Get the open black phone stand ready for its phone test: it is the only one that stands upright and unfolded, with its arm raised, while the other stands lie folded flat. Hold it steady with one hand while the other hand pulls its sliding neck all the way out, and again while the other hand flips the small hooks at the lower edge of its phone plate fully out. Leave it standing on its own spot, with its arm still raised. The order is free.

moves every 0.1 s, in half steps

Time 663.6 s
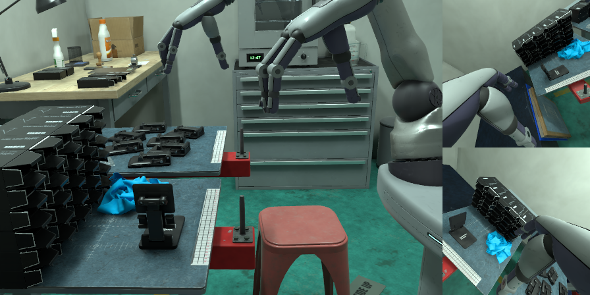C519 R488528491500600500401500485106t516488636i528615637m506616638r482616634 L533527401499600500599501515106t517512636i528385637m506384638r482384634

hold
Rt508504502i500504499m500501500
Rt541529501i502517492m500512499r500505499
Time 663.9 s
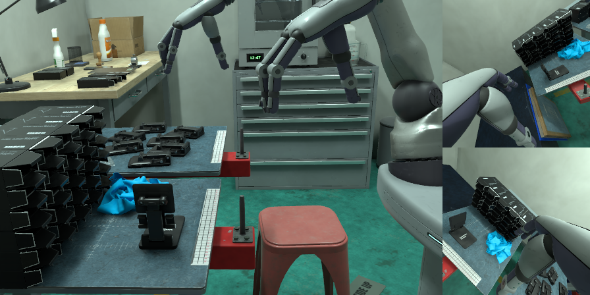C519 R488528491500600500401500485106t518488636i528616637m505616638r482616634 L533527401499600500599501515106t517512636i528385637m506384638r482384634

Rt563562485i503527485m500527494r498516494
Rt553589463i504537472m500541482r497526488
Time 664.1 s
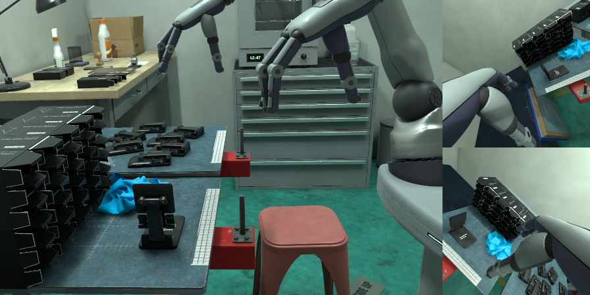C519 R488528491500600500401500485098t559516636i530631630m505629637r482622632 L533527401499600500599501515106t517512636i528385637m506384638r482384634

Rt510594449i503525478m500539477r496535477
Rt483565462m500520486r497526480
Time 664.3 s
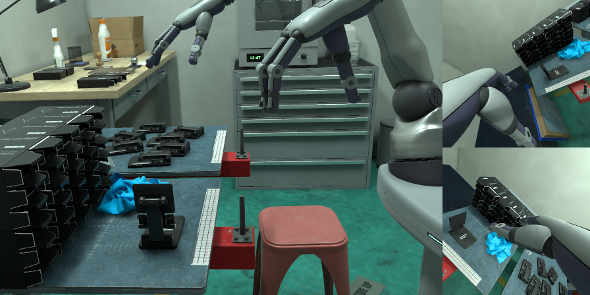C519 R488528491500600500401500485059t588580601i533654612m505658622r480644621 L533527401499600500599501515106t517512636i528385637m506384638r482384634

Ri500504495m500510491r498514488
Rt485511496i500503497m500505494r499506494
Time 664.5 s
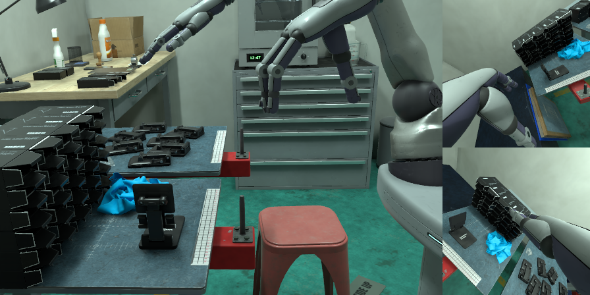C519 R488528491500600500401500485035t569609584i533656608m505666616r478657609 L533527401499600500599501515106t517512636i528385637m506384638r482384634

Rt492505498r500503497 Li500501500r500501500
R501506497500498500500 L496508511504502500500t500494501i499506501m500506500r501506500
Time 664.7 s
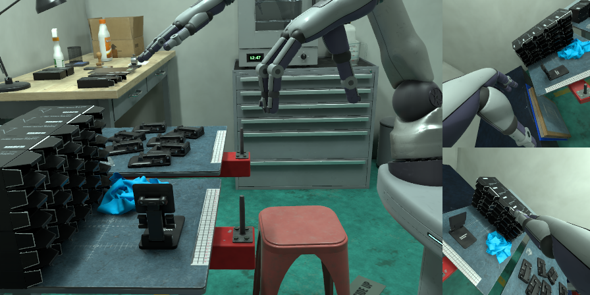C519 R488528491500600500401500485035t563613583i533659606m506669612r478660607 L533527401499600500599501515106t517512636i528385637m506384638r482384634

R502514490499494498500i500500499r500501499 L490522530513504498500t500489501i499511501m500512500r501512500
R503524483499490498500i500501499 L482538549521506498500t500488501i499513500m500512500r501512500
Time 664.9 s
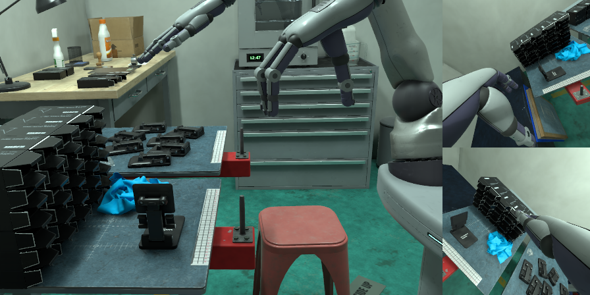C519 R488529490500600500401500483034t561614582i533659606m506670611r478660606 L532530404500600504599500513098t517506637i528392638m506390638r483390634

R503534479497486499500t499500499i500500499 L476550568530508498500t500488500i499511500m500512500r501512500
R505538475496484497500t501500499 L475554575536508500500t500489500i499510500m500512500r501512500
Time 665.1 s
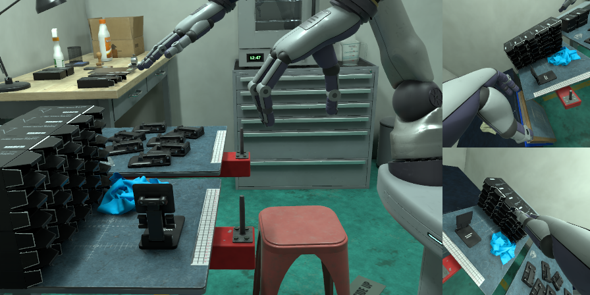C519 R488533487500600499402500478034t561614582i534659605m506670611r478661606 L530535412501599515599497510083t517498637i527400638m505398638r484398634

R505540475496484497500t500500499 L476552573538506501500t500489500i499511500m500512500r501512500
R508540476496482500500 L478546567538502501500t500489500i499511500m500512500r501512500
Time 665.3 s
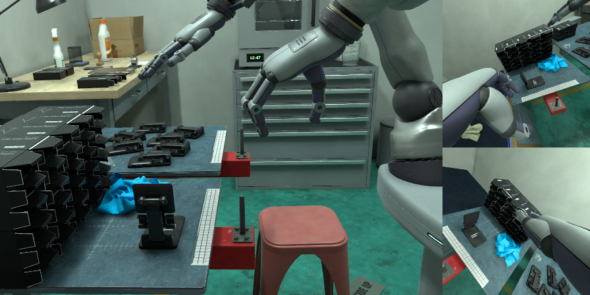C519 R489537484502600498404501472034t561614582i533659605m506670611r478661606 L527541420502596529600496507069t517491637i526406638m505406638r484406634

R506542477496484500500 L478542563538498499500t500490500i499511500m500512500r501512500
R508542476496484500500 L479538556538496501500t500491500i499510500m500507500r501506500
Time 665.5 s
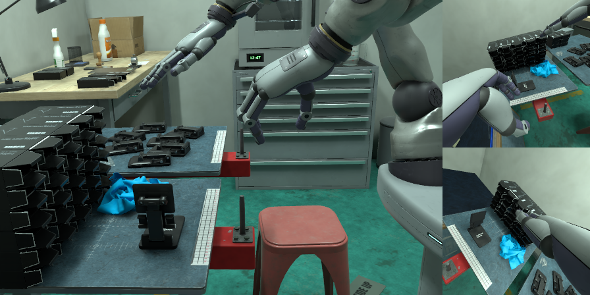C519 R490541482502600497406500466033t561614581i533659605m505670611r478661606 L525545428502591541600495507055t517485637i526414638m505414638r485414634

R508542476495484498500 L478534549537494502500t500492500i499506500m500505500r500505500
R509542478496486500500 L476530546537492502500t500497500i500504500m500504500r500503500
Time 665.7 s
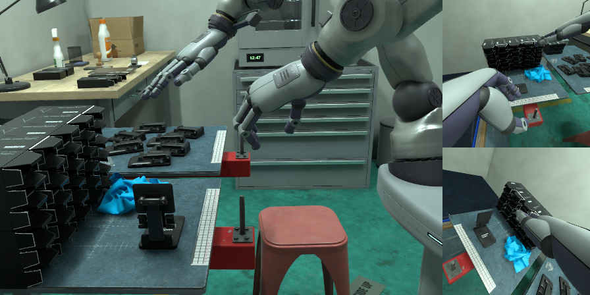C519 R491546479502600495408500460033t561614581i533659605m506670611r478661606 L522549434501584554600494508045t517480637i525419638m506417638r485417634

R509544478494486501500 L474528538538490503500t500501500m500501500
R512542478494486501500 L472526530536486504500t500496499i500504499m500502499
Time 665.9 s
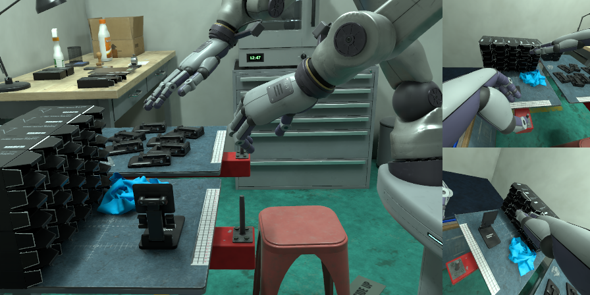C519 R491551476502600494411499455033t561614581i533659605m505670611r478661606 L519551439498576565599494510043t517479637i525420638m505420638r486419634

R510542479495486503500 L471524519533484503500t500498500i500500499m500501500r500501500
R510544479495488503500 L471522513531482504500i500499500
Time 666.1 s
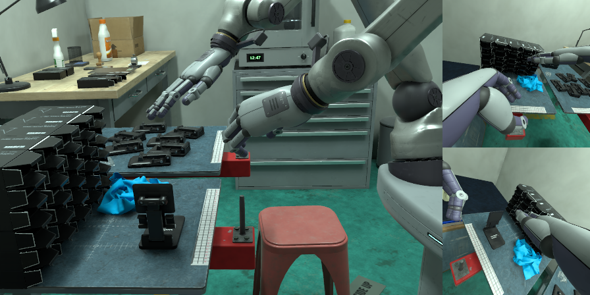C519 R493555474502600492413497450033t561614581i533659605m506670611r478661606 L516554442493567574599494515039t517477637i525422638m506420637r486419634

R511546481495488503500 L470522506532480506500
R512546485496488504500 L469524496530478505500
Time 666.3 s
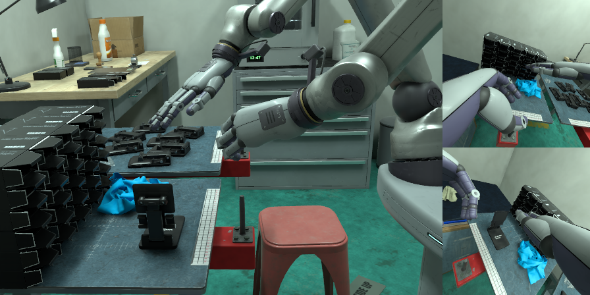C519 R494560472501599490416495446033t561614581i533659605m506670611r478661606 L512556443486558581597493522040t517477637i525420638m506420638r486420634

R512546485496490504500 L467524488528476506500
R512546487496492504500 L469524482526474507500
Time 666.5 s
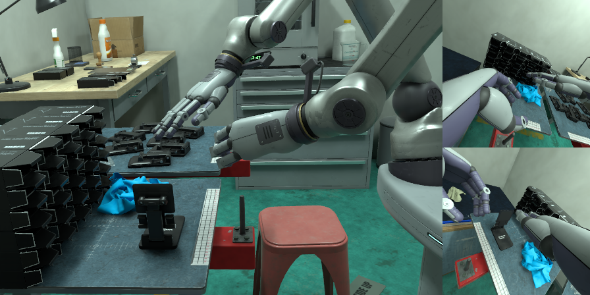C519 R495565470500599488418493443033t561614581i533659605m505670611r478661606 L508558442478548585595493529040t517477637i525420638m506420638r486420634

R511548490496492506500 L470526475524472508500
R512548492496492506500 L470526468521470510500
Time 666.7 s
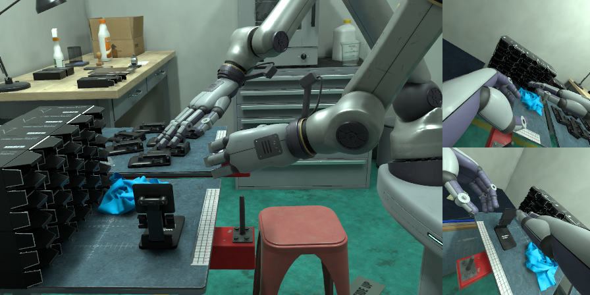C519 R496571469498599487420490441033t561614581i533659605m506670611r478661606 L504560439468539586592492538040t517477637i525420638m506420638r486420634

R512548492498494505500 L471528461519468511500
R512550496499496507500 L475532454517468512500
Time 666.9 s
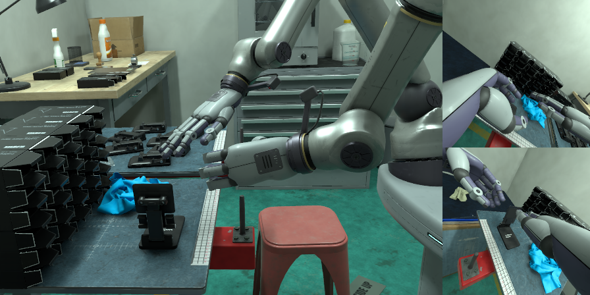C519 R497576468496599486422488439033t561614581i533659605m506670611r478661606 L501563435456532584587493548040t517477637i525420638m505420638r486420634

R511550499501498506500 L477534451514468511500
R510550502503498505500 L479534446513466512500
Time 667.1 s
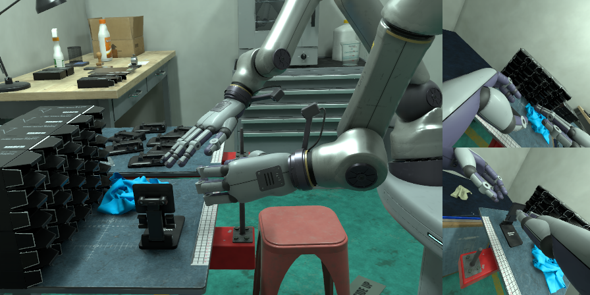C519 R498581468493599486423486438033t561614581i533659605m505670611r478661606 L498566429445525580581493558040t517477637i525420638m505420638r486420634

R506548504504498507500 L483536444511466512500
R504548504504498507500 L486540442506466513500
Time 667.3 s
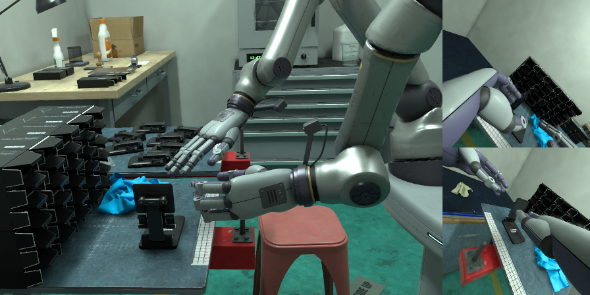C519 R499587468491599487424485437033t561614581i533659605m506670611r478661606 L495570423434519573574494568040t517477637i525420638m506420638r486420634

R504550504504500504500 L486546442505464513500
R502546504504500503500 L482550451502468513500
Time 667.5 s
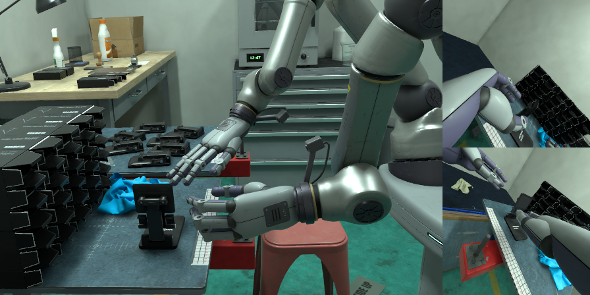C519 R499592469489599488424484437033t561614581i533659605m505670611r478661606 L493575416424514564564496577040t517477637i525420638m506420638r486420634

R498540501504500503500 L476554465498474510500
R496530497503500501500 L474548484499482507500
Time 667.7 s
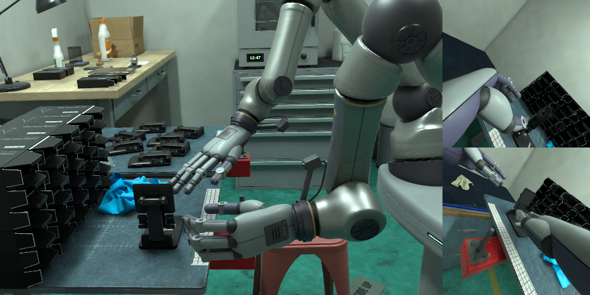C519 R499597469488599490424484436033t561614581i533659605m505670611r478661606 L491580411418512556556499583040t517477637i525420638m506420638r486420634

R496522496502500499500 L475538499499490503500
R496512497 L482522505
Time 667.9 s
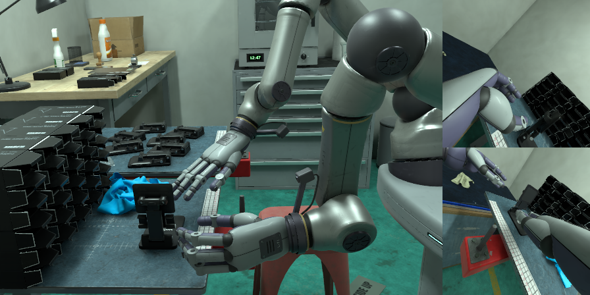C519 R499599469488599490424485436033t561614581i533659605m505670611r478661606 L488585411416510553553500585040t517477637i525420638m505420638r486420634

L491510504
L498502501500500500500
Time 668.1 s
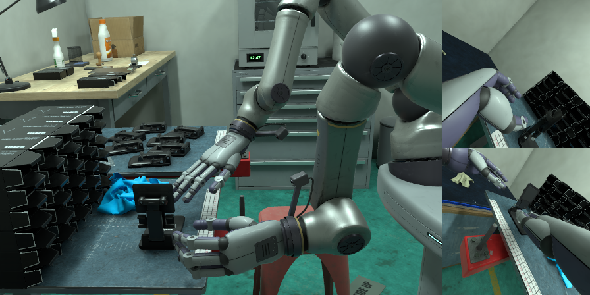C519 R498600468488599490424485436033t561614581i533659605m506670611r478661606 L487586411416511552553500585040t517477637i525420638m506420638r486420634

hold
hold
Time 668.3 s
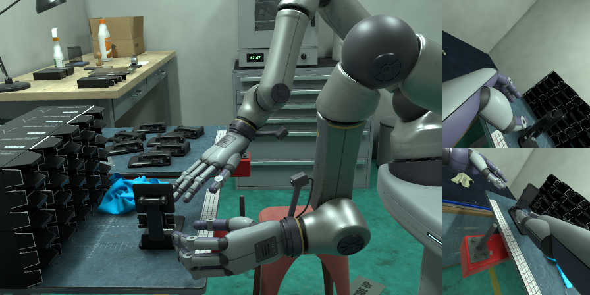C519 R498600468488599490424485436033t561614581i533659605m505670611r478661606 L486586411415511552553500585040t517477637i525420638m506420638r486420634

R492508493
R480520483
